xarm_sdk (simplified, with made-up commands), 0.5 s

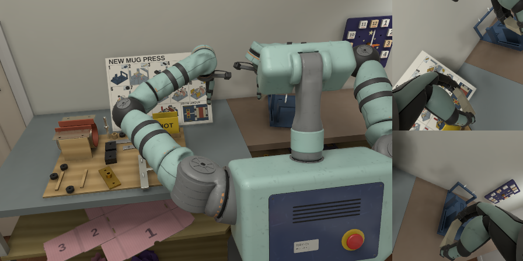R 625 -82 181, 0 0 -100, 77 -64 0, 54, tips 11 3 104, 18 69 105, 3 71 105. L 626 119 180, 0 1 -100, -98 21 0, 54, tips 13 -6 105, 18 -73 105, 4 -73 106. Base. Camera -370 282 688, 83 -9 -54, -13 -99 -3
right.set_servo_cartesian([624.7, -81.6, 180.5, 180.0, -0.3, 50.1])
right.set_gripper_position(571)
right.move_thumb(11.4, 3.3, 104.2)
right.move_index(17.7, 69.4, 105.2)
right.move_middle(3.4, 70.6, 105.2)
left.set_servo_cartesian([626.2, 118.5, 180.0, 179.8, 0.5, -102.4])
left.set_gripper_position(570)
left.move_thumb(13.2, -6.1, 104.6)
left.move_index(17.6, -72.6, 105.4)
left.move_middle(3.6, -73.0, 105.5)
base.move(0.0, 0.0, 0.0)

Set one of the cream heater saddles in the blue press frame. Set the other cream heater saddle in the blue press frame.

right.set_servo_cartesian([623.3, -74.3, 182.0, 179.6, 0.1, 50.1])
right.set_gripper_position(412)
right.move_thumb(13.5, 17.3, 104.2)
right.move_index(17.8, 61.1, 105.1)
right.move_middle(3.5, 67.0, 104.8)
left.set_servo_cartesian([624.7, 125.8, 179.9, 180.0, 0.1, -102.4])
left.set_gripper_position(415)
left.move_thumb(13.9, -19.2, 103.8)
left.move_index(17.5, -63.9, 105.2)
left.move_middle(3.6, -69.0, 105.0)
base.move(13.6, -26.3, -0.8)
